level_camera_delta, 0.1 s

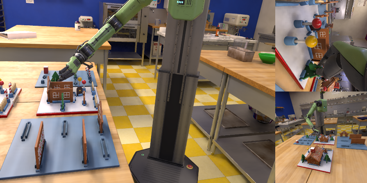R -367 400 1112, -75 61 -26, 28 -8 -96, 0, tips 16 36 124, 17 52 126, 6 45 62, -10 43 56. Base. Camera 471, 3 36 93, 100 -8 0

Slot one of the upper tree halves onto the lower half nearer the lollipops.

R500510500500501501500t503511497i501489496m500500500r500500500 B500500500
